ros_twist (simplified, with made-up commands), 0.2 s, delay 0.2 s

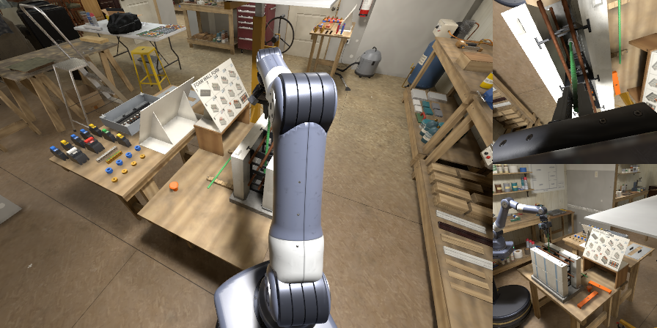R 611 -193 484, 14 -16 -98, 72 69 -1, 12. Base. Head -20 47. Camera 16 125 920, 64 -24 -73, -35 -94 0

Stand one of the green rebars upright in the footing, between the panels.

twist: {linear: {x: 0.000, y: 0.002, z: -0.026}, angular: {x: 0.00, y: 0.00, z: 0.00}}
gripper: {position: 0.002}
cmd_vel: {linear: {x: 0.000, y: 0.000}, angular: {z: 0.00}}
head: {pan: 0.00, tilt: 0.00}
